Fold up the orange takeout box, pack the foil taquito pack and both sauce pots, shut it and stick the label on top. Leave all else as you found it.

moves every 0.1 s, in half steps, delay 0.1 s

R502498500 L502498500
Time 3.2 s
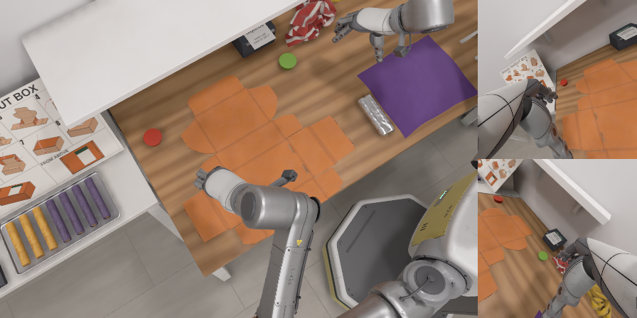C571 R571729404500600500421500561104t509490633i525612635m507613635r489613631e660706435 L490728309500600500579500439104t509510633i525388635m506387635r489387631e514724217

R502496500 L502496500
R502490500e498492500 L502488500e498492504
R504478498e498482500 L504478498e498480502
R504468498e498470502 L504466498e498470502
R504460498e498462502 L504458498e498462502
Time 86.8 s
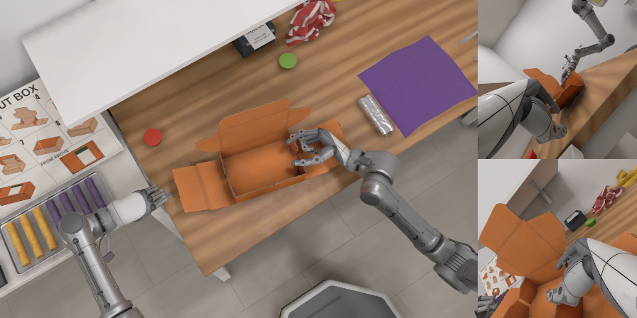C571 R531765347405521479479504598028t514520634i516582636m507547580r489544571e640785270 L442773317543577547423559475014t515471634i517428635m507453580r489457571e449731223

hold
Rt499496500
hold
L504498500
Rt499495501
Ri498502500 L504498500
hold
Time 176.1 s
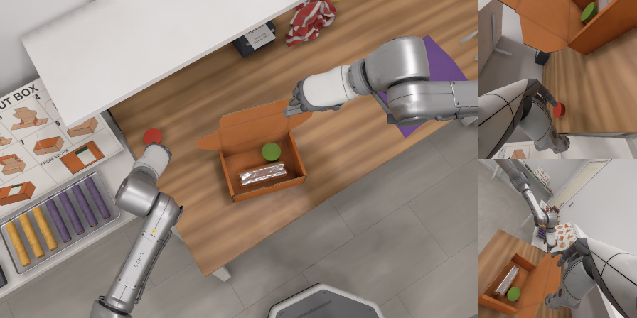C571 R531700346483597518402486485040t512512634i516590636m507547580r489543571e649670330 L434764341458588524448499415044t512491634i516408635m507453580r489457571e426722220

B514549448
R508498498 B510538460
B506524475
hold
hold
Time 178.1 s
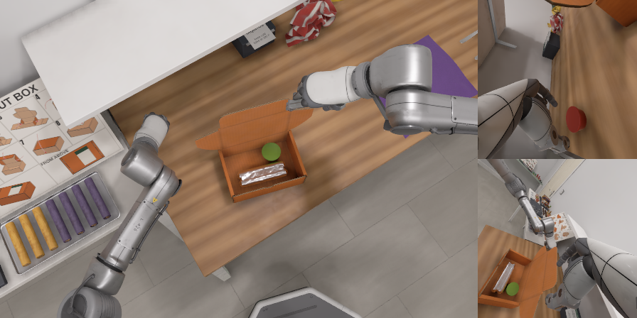C571 R534700348486597521401486499040t512512634i516590636m507547580r489543571e647670312 L431770364455584531453507412044t512491634i516408635m507453580r489457571e415733243

L500536498
L502532496
L502524498
L500514498
hold
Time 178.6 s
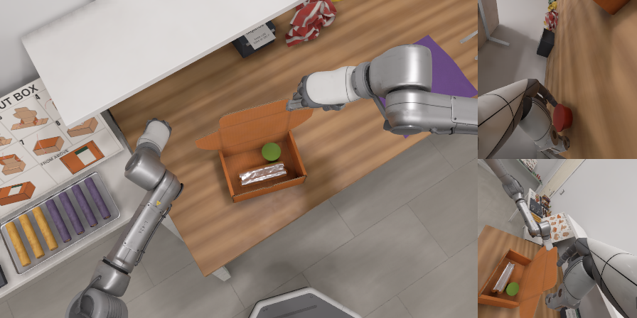C571 R534700348486597521401486499040t512512634i516590636m507547580r489543571e647670312 L430779364455584531453507412044t512491634i516408635m507453580r489457571e418737242

hold
L502498498
hold
hold
L502498498
hold
hold
L502498498
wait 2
Lt500498500i500504500
Lt500497500i500505500
Li500505500
Lt500497500i500505500
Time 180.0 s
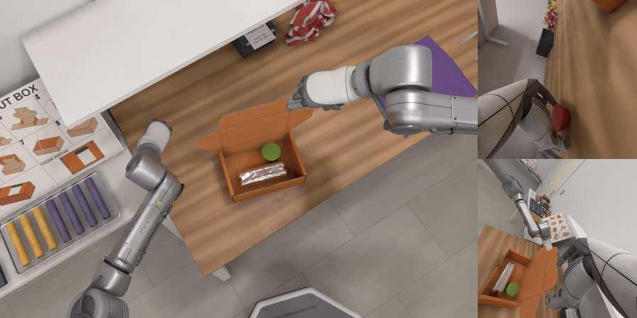C571 R534700348486597521401486499040t512512634i516590636m507547580r489543571e647670312 L431779364455584531453507412041t512489634i516411635m507453580r489457571e418738242

Lt500497500i500505500
Li500505500
Lt500497500i500505500
Li500505500
Lt500498500i500505500
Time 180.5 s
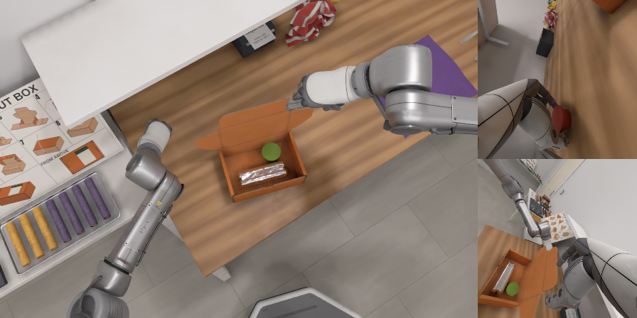C571 R534700348486597521401486499040t512512634i516590636m507547580r489543571e647670312 L431779364455584531453507412034t513486634i516418635m507453580r489457571e418738242

Lt500497500i500502500
Li500504500m500500499
Lt500494500i501507499m500500497r500500497
Lt500494500m500500496
Lt501492499i501509498r500500497
Lt500492499i500508499m500500497r500500497
Lt500492499m500500497r500500497
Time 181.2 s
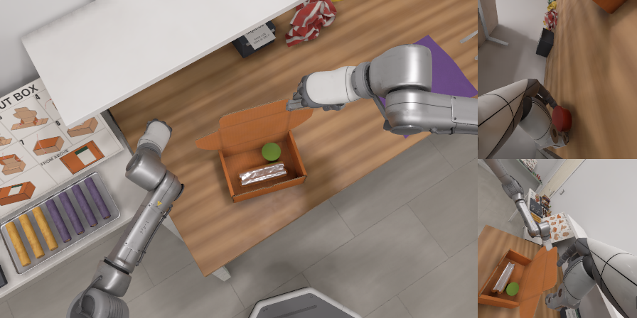C571 R534700348486597521401486499040t512512634i516590636m507547580r489543571e647670312 L431779364455584531453507412030t513484634i517422635m507453576r489456568e418738242

Lt500492499m500500497r500500497
L500490498t500492499m500500497r500499497
L500476498
L508464484500498500500t500493500m500499497r500499498
L522460460500496500500
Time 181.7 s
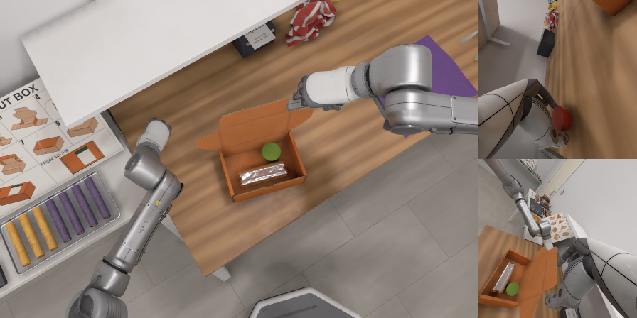C571 R534700348486597521401486499040t512512634i516590636m507547580r489543571e647670312 L431776364455584531453507412030t513483634i516422636m507453572r489456563e418737242

L536458436500494500500t500493499r500499499
L544456422500492500500t500492499
L548456416498492500500
L550460414498492500500
L554462416498492500500e488500476
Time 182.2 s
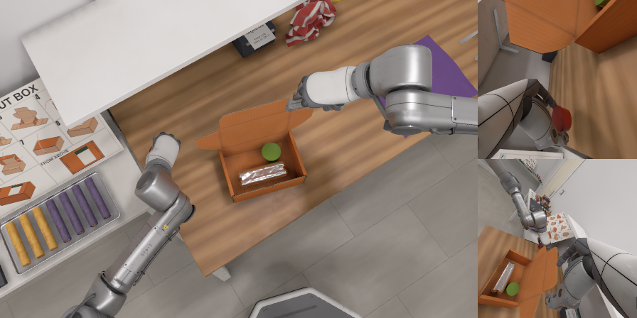C571 R534700348486597521401486499040t512512634i516590636m507547580r489543571e647670312 L442765344453584528459507409030t513483634i516422636m507452570r489454562e413738232

L558462418t500493499
L568462428498502500500t500493499
L580462446498510500500t500493499
L590464469498520500500t500492500
L596468493498528500500t500492500
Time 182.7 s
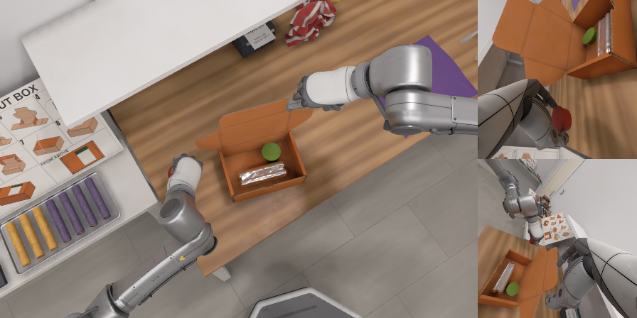C571 R534700348486597521401486499040t512512634i516590636m507547580r489543571e647670312 L457757329454584529457507410030t513484634i516422636m507452570r489454562e412738230

L600474509500534500500t500492500
L598480517500538500500t500492499
L596486521500538498500t500492499
L594496523500536498500t500492499
L588508527500532498500t499493499
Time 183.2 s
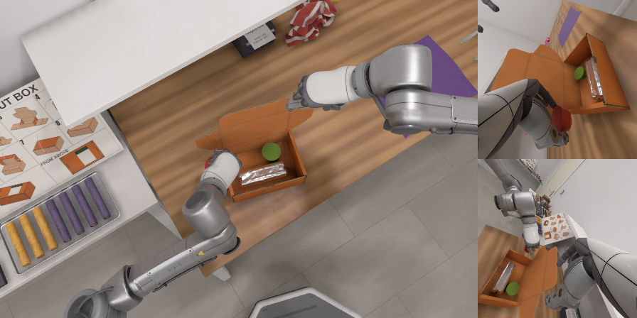C571 R534700348486597521401486499040t512512634i516590636m507547580r489543571e647670312 L482752334464584542432507427030t513483634i516422636m507452570r489454562e417737242

L576522532500526498500t499493499
L560528534500518498500t499493499
L546530532500514500500t499492499
L530522522t499492499
L514510508t499492499
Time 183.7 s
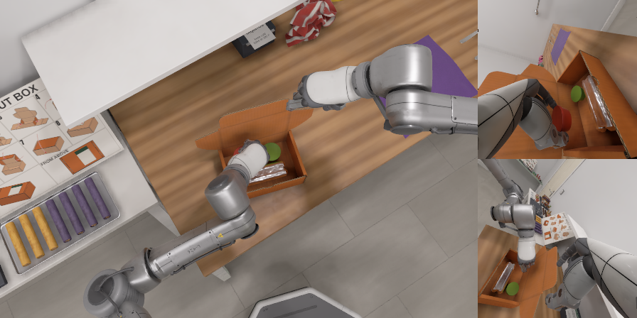C571 R534700348486597521401486499040t512512634i516590636m507547580r489543571e647670312 L499758342472584547419506441030t513483634i516422636m507452570r489454562e426739252

Lt499493499
Lt499493500
L500498498500502498500t499493500
Lt499492499
Lt499492499i501507499
